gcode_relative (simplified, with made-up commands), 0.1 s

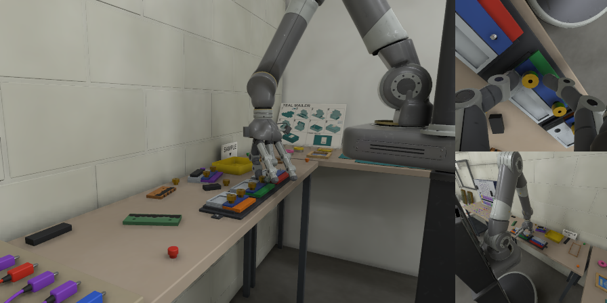R 392 174 855, -5 2 -100, -88 47 5, 33, tips 0 -30 176, 30 125 157, 0 27 178, -30 125 157. Base. Camera -129 963 1085, 64 -75 -17, -76 -65 1

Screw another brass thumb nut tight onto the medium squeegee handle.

G91 G1 X0.0 Y0.0 Z0.0 A0.0 B0.0 C10.1 S33.8
